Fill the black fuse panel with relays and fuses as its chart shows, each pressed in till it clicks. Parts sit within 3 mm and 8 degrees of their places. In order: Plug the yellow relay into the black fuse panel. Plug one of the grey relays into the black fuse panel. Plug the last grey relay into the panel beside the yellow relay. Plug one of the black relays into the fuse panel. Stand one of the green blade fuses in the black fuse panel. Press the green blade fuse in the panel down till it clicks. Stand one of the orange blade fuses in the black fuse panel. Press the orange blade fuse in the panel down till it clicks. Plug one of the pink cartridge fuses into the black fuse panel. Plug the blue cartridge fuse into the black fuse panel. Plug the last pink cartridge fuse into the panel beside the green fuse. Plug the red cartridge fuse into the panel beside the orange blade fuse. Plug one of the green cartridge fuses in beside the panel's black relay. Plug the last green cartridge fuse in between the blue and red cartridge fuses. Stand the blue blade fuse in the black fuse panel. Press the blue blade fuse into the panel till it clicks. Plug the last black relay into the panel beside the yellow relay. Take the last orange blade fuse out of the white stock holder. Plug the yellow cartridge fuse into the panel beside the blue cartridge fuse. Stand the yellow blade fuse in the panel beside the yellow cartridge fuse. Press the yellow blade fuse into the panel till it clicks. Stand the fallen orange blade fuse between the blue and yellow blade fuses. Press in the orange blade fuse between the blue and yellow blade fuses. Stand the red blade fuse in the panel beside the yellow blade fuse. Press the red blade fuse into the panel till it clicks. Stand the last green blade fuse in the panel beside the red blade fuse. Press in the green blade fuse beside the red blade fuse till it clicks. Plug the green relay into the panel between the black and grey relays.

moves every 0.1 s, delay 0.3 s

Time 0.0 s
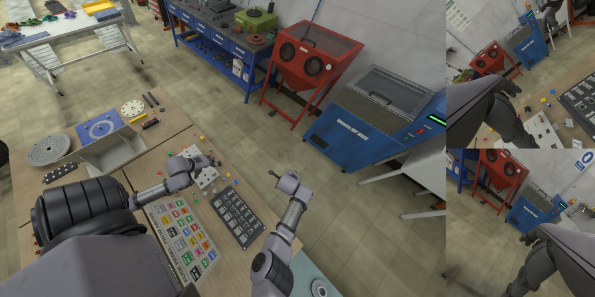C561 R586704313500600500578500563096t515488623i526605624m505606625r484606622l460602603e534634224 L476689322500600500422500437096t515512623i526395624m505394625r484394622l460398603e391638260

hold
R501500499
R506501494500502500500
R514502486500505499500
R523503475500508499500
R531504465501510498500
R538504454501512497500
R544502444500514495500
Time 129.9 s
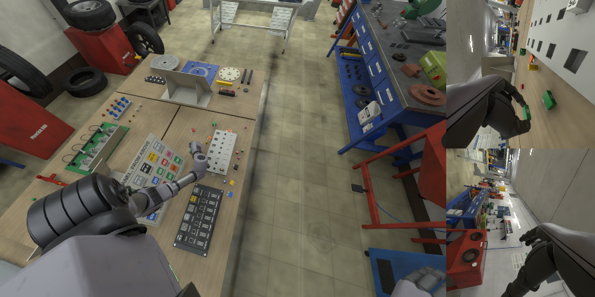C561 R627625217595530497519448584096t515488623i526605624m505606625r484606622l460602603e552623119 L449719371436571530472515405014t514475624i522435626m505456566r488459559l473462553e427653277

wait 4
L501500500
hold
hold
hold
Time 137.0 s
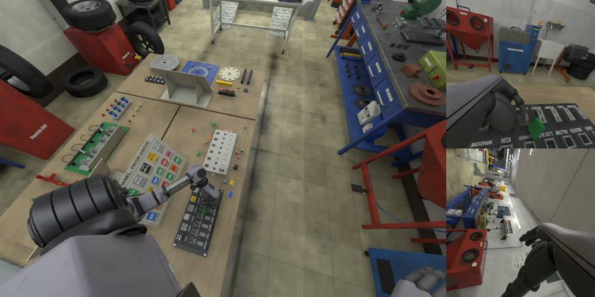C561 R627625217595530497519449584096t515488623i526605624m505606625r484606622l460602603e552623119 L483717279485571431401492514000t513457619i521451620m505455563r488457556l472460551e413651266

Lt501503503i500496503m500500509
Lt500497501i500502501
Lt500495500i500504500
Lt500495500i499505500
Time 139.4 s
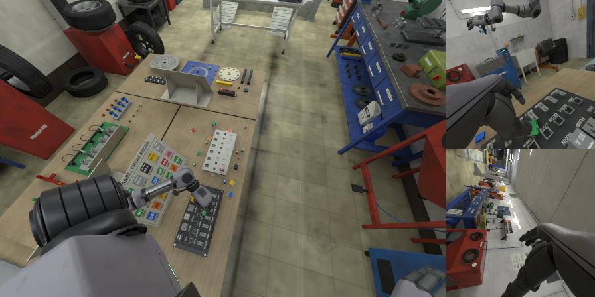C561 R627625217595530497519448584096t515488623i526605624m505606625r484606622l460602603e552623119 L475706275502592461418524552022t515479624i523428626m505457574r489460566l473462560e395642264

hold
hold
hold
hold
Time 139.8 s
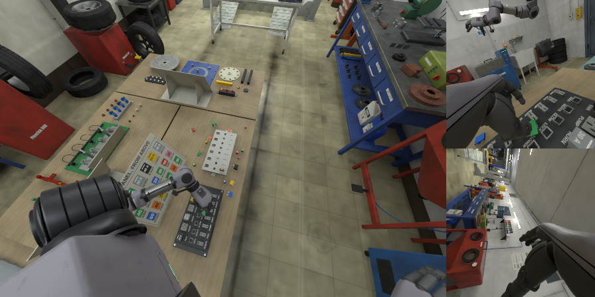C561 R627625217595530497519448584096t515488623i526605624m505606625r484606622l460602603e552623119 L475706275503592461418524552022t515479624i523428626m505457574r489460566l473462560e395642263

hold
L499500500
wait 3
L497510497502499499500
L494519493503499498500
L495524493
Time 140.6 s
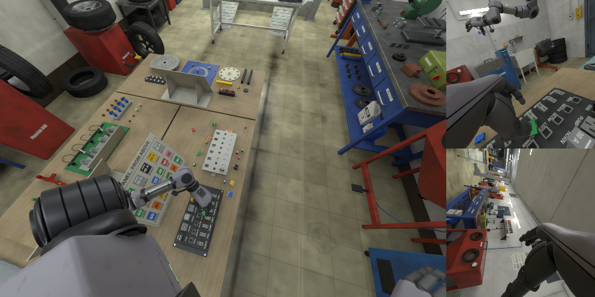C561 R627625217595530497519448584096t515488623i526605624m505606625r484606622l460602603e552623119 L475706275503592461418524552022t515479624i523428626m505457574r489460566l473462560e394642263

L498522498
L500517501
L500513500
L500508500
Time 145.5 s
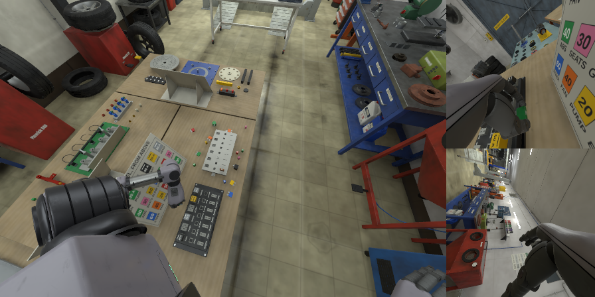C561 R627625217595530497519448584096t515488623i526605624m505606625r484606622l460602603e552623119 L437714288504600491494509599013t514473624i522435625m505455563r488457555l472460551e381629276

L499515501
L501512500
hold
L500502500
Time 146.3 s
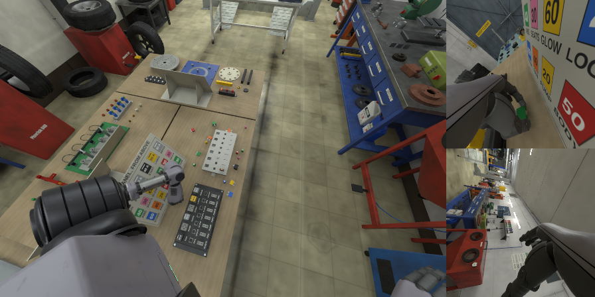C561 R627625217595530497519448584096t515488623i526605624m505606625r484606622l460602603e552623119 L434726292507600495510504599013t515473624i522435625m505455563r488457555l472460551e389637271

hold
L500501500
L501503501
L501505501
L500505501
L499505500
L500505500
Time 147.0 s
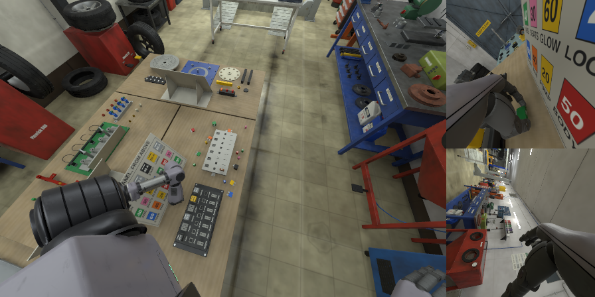C561 R627625217595530497519449584096t515488623i526605624m505606625r484606622l460602603e552623119 L434727292508600495510504599013t515473624i522435625m505455563r488457555l472460551e389637271

L500500499
Lt503488497
hold
hold
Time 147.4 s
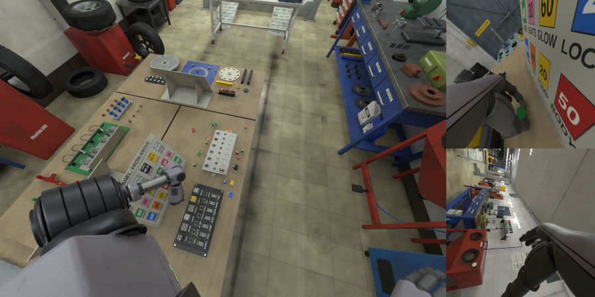C561 R627625217595530497519448584096t515488623i526605624m505606625r484606622l460602603e552624118 L434728293507600496510503599012t515472624i522434626m505455563r488457555l472460551e390638270

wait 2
Lt501494499i499508498
Lt500499500i500500501
Lt500501500i500499500
L500500500
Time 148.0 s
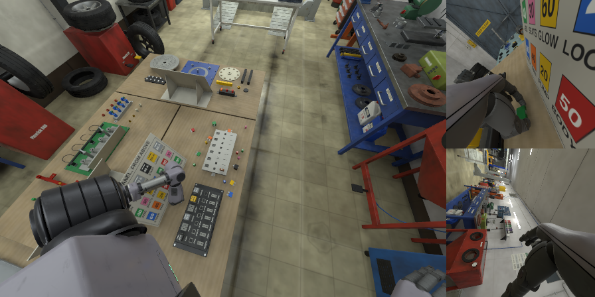C561 R627625217595530497519448584096t515488623i526605624m505606625r484606622l460602603e552623119 L434728292507600495509504599013t515472624i522434625m505455563r488457555l472460551e390638270

Lt500501500i500500499
Lt500501500i500499500
Lt500505500i500495500m500500501r500500501
Lt500508500i500494500m500501505r500502505l500501504
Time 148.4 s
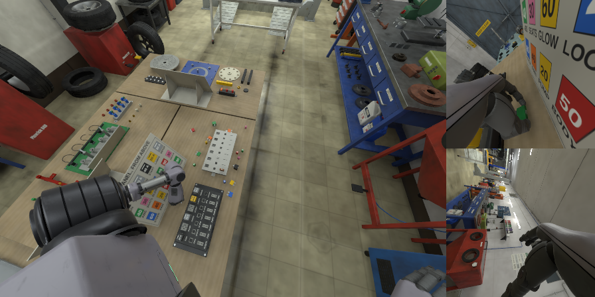C561 R627625217595530497519448584096t515488623i526605624m505606625r484606622l460602603e552623119 L434728292507600495510504599015t515474624i522432626m505455563r488457555l472460551e390638270

Lt500509500m500500506r500501505
Lt500507500m500500506r500501505l500501505
Lt500505500m500500506r500501505l500501504
Lr500501505l500501504
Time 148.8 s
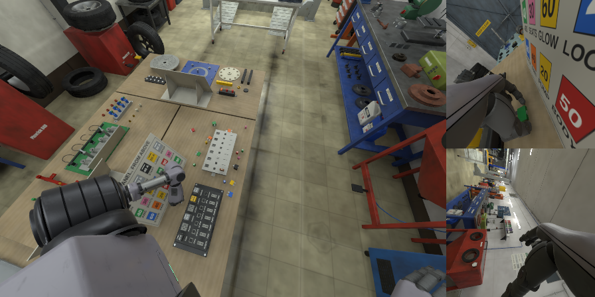C561 R627625217595530497519448584096t515488623i526605624m505606625r484606622l460602603e552623119 L434728292507600495510504599023t515479624i523427626m505456566r488458558l473461553e390638270

Lm500500503r500501504
Lt500500501
Lt500499501l500500501
hold
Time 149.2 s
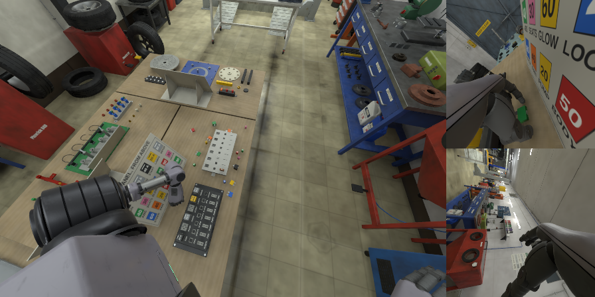C561 R627625217595530497519448584096t515488623i526605624m505606625r484606622l460602603e552623119 L434728292507600495510504599029t515485624i523426626m505456573r489459565l473462558e390638270

Lt500498500
L500496500t500496500i500501500
L500486499t500495499i499504499
L501479499500501501500t500491498i499510498m500500498r500500498l500500498
L504475499501502503500t500499500i500500501m500500501r500501500l500501500
L507478498501503505500i500497501r500500501l500500501
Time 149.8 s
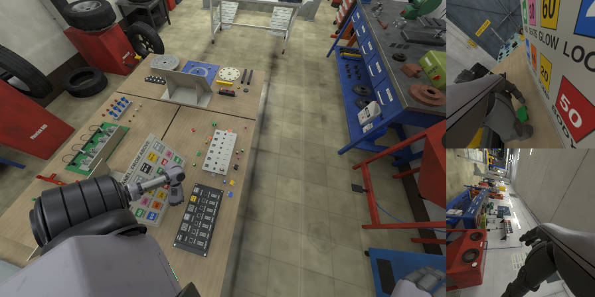C561 R627625217595530497519448584096t515488623i526605624m505606625r484606622l460602603e552623119 L434728292507600495509504599028t515484625i523426626m505456574r489460566l473462560e389637270

L507484498501503506500m500500501r500500501l500500501
L505491498501502505500
L503496499i500499500
hold
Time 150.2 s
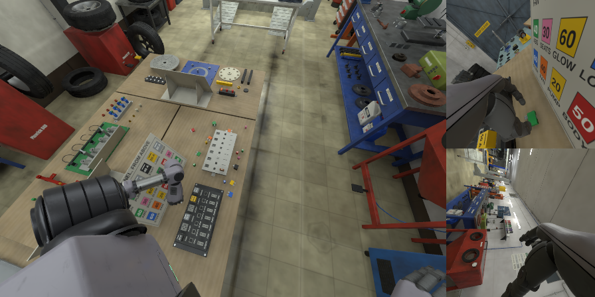C561 R627625217595530497519448584096t515488623i526605624m505606625r484606622l460602603e552623119 L435718292503600497512503599022t515479624i523429626m505456574r489460566l473463559e386634272

hold
hold
hold
hold
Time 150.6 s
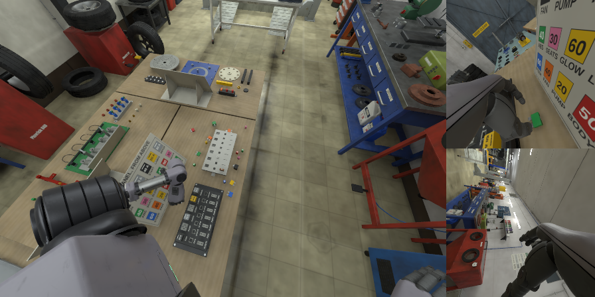C561 R627625217595530497519449584096t515488623i526605624m505606625r484606622l460602603e552623119 L436715292499600498514503599023t515480624i523427626m505456574r489460566l473462560e388636270

hold
L500509499
L500518499
L500523499
L500522501
L500518501
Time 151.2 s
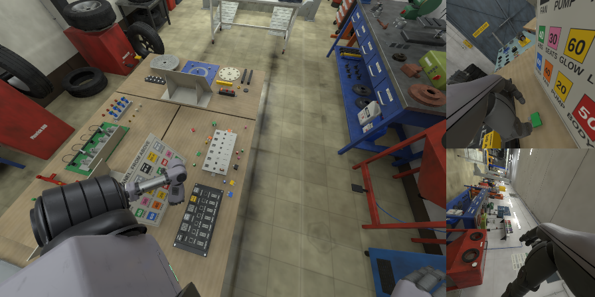C561 R627625217595530497519448584096t515488623i526605624m505606625r484606622l460602603e552623119 L436717292499600497514503599023t515480625i523427626m505456574r489460566l473462560e388637270

L500514500
L500509500
L500505500
hold
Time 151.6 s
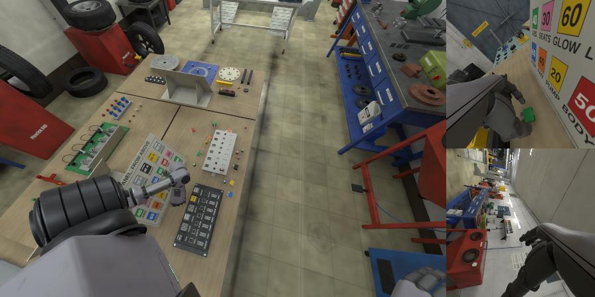C561 R627625217595530497519449584096t515488623i526605624m505606625r484606622l460602603e552623119 L436726291499600497513503599023t515480625i523427626m505456574r489460566l473462560e395642266

Lt500501500
hold
Lt500496500i500504500
L500501500t500495500i499506500
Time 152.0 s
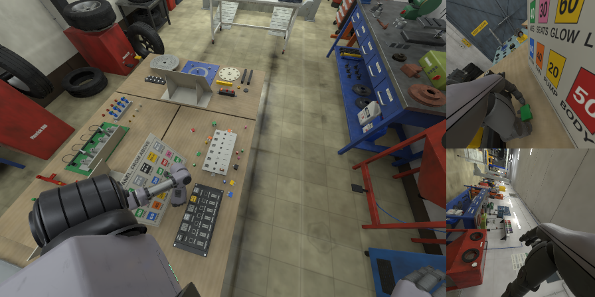C561 R627625217595530497519448584096t515488623i526605624m505606625r484606622l460602603e552624119 L436728292499600497514503599023t515479624i523427626m505456574r489460566l473462560e396643265

hold
Lt500495500i499506500
Lt500495500i499506500
Lt500494500i499506500
Lt500497499i500503499
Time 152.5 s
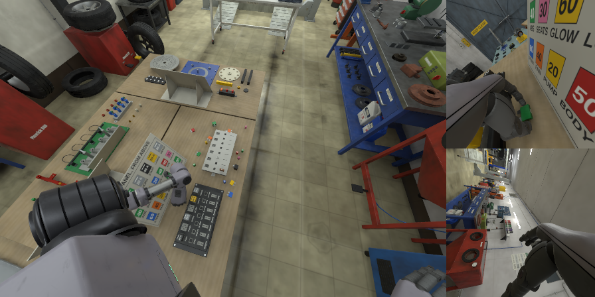C561 R627625217595530497519448584096t515488623i526605624m505606625r484606622l460602603e552624118 L436728292499600498514502599019t515478625i522432626m505456574r489460566l473462560e396643265

Lt501492498i500506498m500500499r500500499l500500499
Lt501488497i499510496m500500497r500500497l500500497
Lt501486497i499511496
L500500499m500500497r500500497l500500497
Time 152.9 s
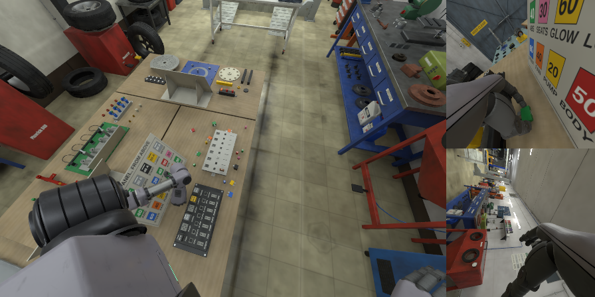C561 R627625217595530497519448584096t515488623i526605624m505606625r484606622l460602603e552623118 L436728292499600498514502599016t515477625i522436626m505456574r489460566l473462560e396643265

L500498499m500500497r500500497
L500491499m500500497r500500497l500500498
L500481500t503487497i499511497m500500497r500500497l500500498
L500470500
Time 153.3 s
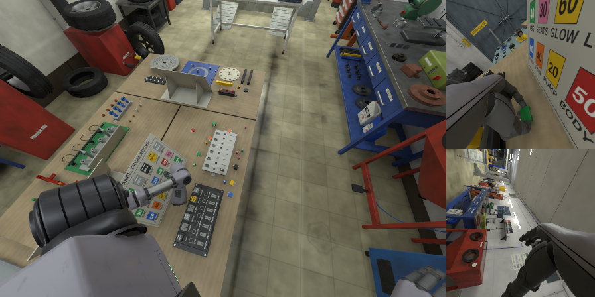C561 R627625217595530497519448584096t515488623i526605624m505606625r484606622l460602603e552623118 L436728292499600498514502599014t514476624i522437625m505456571r489460563l473462556e396643265

L499460500m500500497r500499497l500499498
L499457501
L500460501i499512496m500500497r500499498l500499498
L501470500
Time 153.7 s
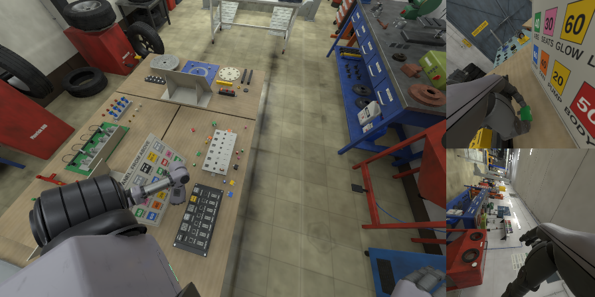C561 R627624217595530497519448584096t515488623i526605624m505606625r484606622l460602603e552623119 L436721291499600498514502599014t514475624i522436626m505456567r489460559l473462554e391639268

L500486499m500499498r500499499l500499499
hold
hold
hold
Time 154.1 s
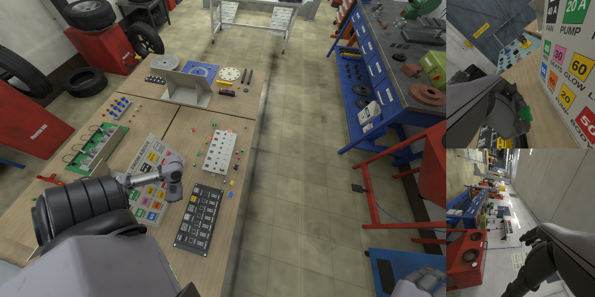C561 R627625217595530498519448584096t515488623i526605624m505606625r484606622l460602603e552623118 L436705292499600498514502599014t514475624i522436626m505456564r488459557l473461552e380628278

B503499502
B510494509
B522488518
B534483528
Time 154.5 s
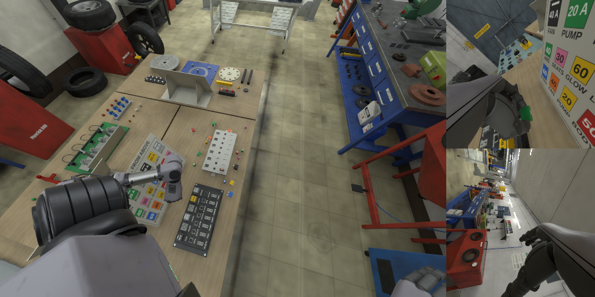C561 R627625217595530497519448584096t515488623i526605624m505606625r484606622l460602603e552623119 L436704291499600497514503599014t514475624i522437626m505455563r488458556l472460551e380626279

L503500501 B544478536
B551475542
B556472545
B559471548
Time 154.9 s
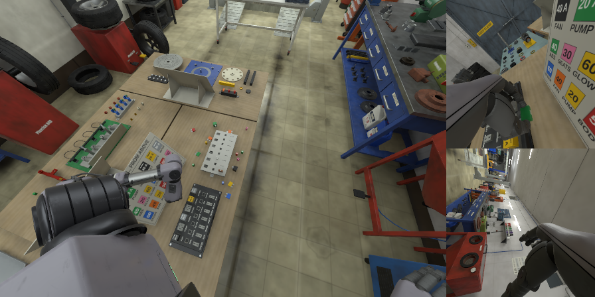C561 R627623217595530497519449584096t515488623i526605624m505606625r484606622l460602603e556622120 L436702291499600497514503599014t514475624i522437626m505455563r488458556l472460551e382625279

Lt504488498r500499499l500499499 B558472547
B555473546
B549476541
B540480533
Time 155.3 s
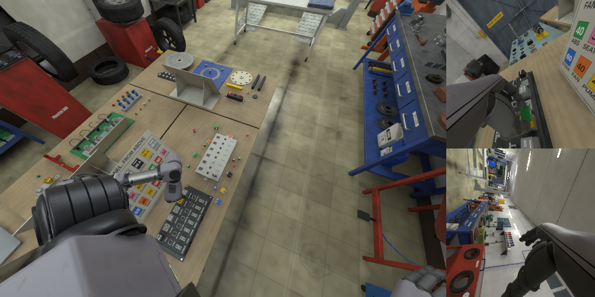C561 R628624218595530498518448584096t515488623i526605624m505606625r484606622l460602603e558623122 L437703292499600497513503599014t514475624i522437626m505455563r488458556l472460551e382626279

B530485525
B519490516
hold
hold
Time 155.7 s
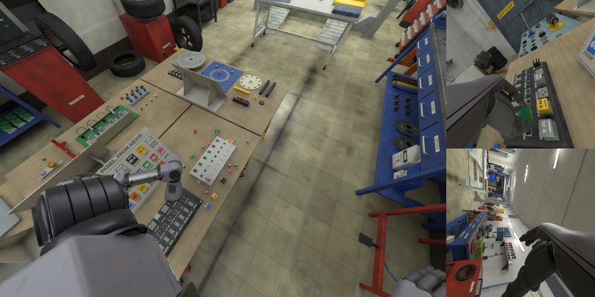C561 R629626221595530498518449584096t515488623i526605624m505606625r484606622l460602603e555626122 L437705294499600497512503599015t516475625i522437626m505455563r488457555l472460550e381628281

hold
hold
Lt501487497
hold
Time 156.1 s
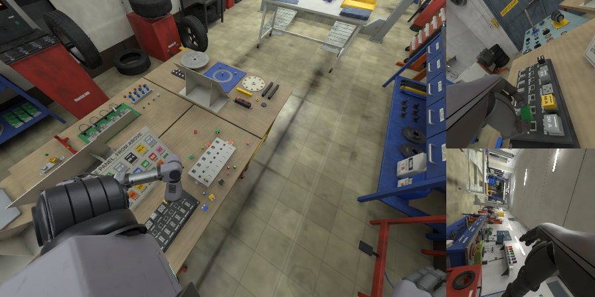C560 R625623217595530497519449584096t515488623i526605624m505606625r484606622l460602603e550622119 L435702292499600497514503599015t516475625i522437626m505455563r488457555l472460550e378625280

hold
L501501501501496501500t503486497i499513496
L502501501503491502500t503485496i499515495
L503501502504486503500
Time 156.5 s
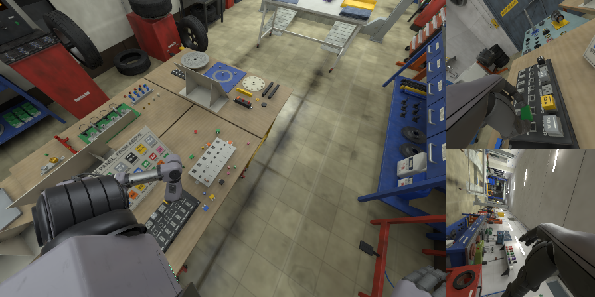C560 R626623217595530497519449584096t515488623i526605624m505606625r484606622l460602603e550622119 L435702292499600497514503599014t515475625i522437626m505455563r488457555l472460550e379625280

L504502503504483504500
L505502504505482504500
L505502503505482504500
L504502503505482504500
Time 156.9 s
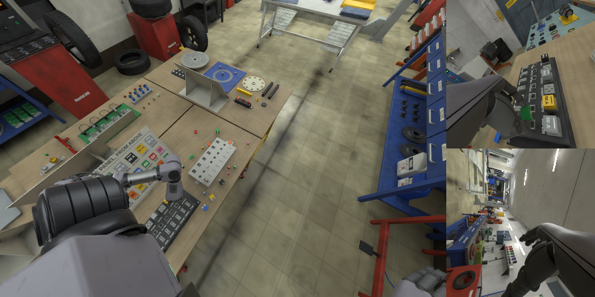C560 R626623217595530497519449584096t515488623i526605624m505606625r484606622l460602603e550622119 L436702293496600501502499600014t515475624i522437626m505455563r488457555l472460550e378623281

L504502504505481504500
L505502504505481503500
L505502505505481503500
L504502505504482503500
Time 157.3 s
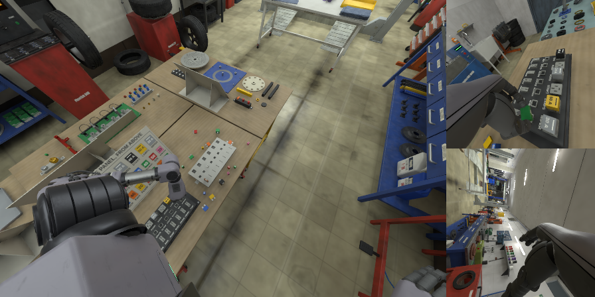C560 R626623217595530497519448584096t515488623i526605624m505606625r484606622l460602603e550622119 L437703294489599506476492597014t515475624i522437626m505455563r488457555l472460550e376621281

L503502505504481503500
L503501505505481503500
L503501505505481503500
L503502505504481502500
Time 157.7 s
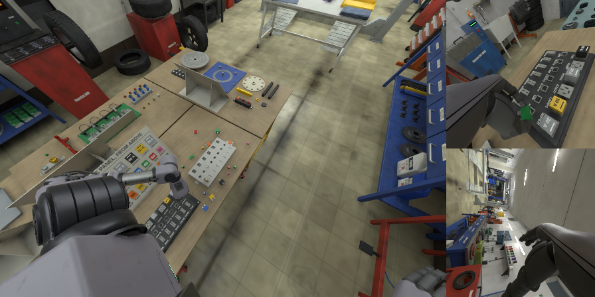C560 R626623217595530497519449584096t515488623i526605624m505606625r484606622l460602603e550622119 L439704296482598508452484586014t515475624i522437626m505455563r488457555l472460550e374619281

L502502506504481502500
L502501507504482502500
L502501506504482502500
L502501506504481502500
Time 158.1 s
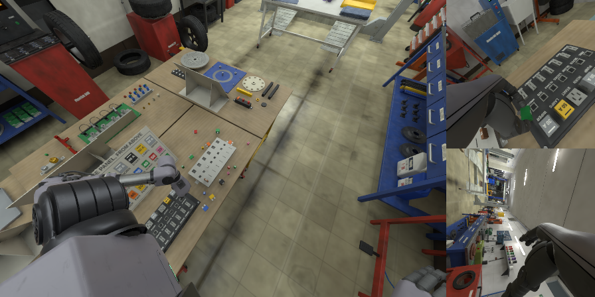C560 R626623217595530497519448584096t515488623i526605624m505606625r484606622l460602603e550622119 L440705299475597508430476568014t515475624i522437626m505455563r488457555l472460550e373618280

L501502507504480502500
L501502507504481502500
L501501507504481501500
L501501507504481501500
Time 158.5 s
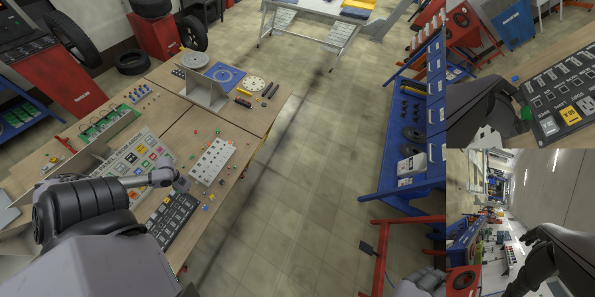C560 R626623217595530497519448584096t515488623i526605624m505606625r484606622l460602603e550622119 L441705301471595506417471548014t515475624i522437626m505455563r488457555l472460550e372617278

L500501507504481501500
L500501507504481501500
L499501507503481501500
L499502508503481501500
